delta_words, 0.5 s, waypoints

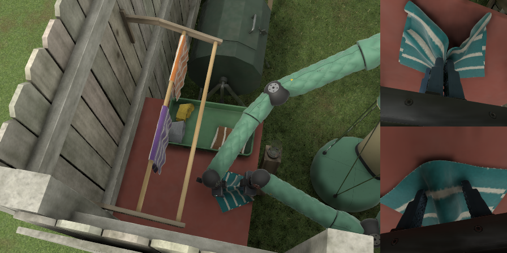R 18 1799 449, 24 97 -2, 3 1 100, 55. L 117 1744 445, -34 94 6, -13 2 -99, 4. Base. Camera 1820, -7 91 41, 100 8 0

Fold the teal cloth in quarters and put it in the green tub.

R right 1 down 4 tipaway 0 close 20 L away 1 tipaway 0 close 2 B500500500
